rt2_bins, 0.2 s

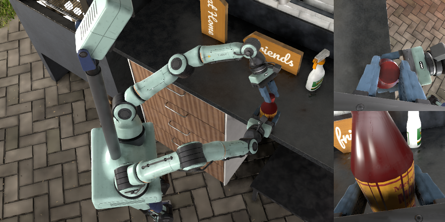R 591 44 78, 61 77 -19, 79 -62 0, 69. L 585 33 203, 31 -51 -80, -86 -52 0, 32. Camera 198 -896 1564, -2 57 -82, 99 -11 -11

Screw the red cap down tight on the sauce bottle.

0 128 128 128 128 128 129 98 128 128 128 127 128 128 206
